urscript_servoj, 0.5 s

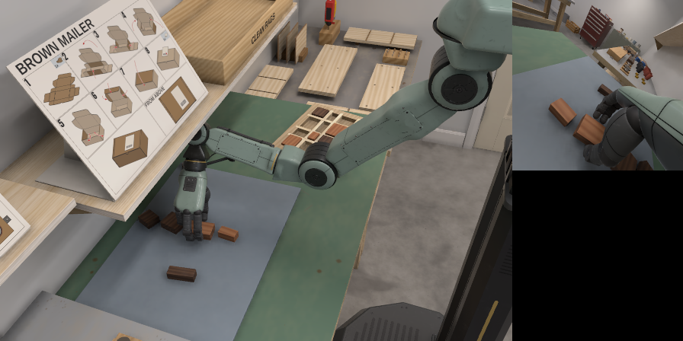R joints -2 37 65 38 -103 -88, 658 144 38, 0 0 -100, -15 99 0, 56, tips 20 19 148, 31 94 150, 8 94 150, -13 48 80. Torso joints 621. Base. Camera 122 996 1050, 30 -71 -64, -93 -36 -3
servoj([-0.0416, 0.6439, 1.1383, 0.6611, -1.8055, -1.5297])
rq_move(131)
set_thumb([0.020, 0.019, 0.148])
set_index([0.031, 0.094, 0.150])
set_middle([0.008, 0.094, 0.150])
set_ring([-0.013, 0.048, 0.080])
set_torso([0.621])
set_base([0.000, 0.000, 0.0000])

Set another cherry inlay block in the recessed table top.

servoj([-0.0418, 0.6443, 1.1368, 0.6610, -1.8039, -1.5309])
rq_move(161)
set_thumb([0.020, 0.025, 0.148])
set_index([0.031, 0.086, 0.150])
set_middle([0.008, 0.085, 0.150])
set_base([0.000, 0.000, -0.0004])
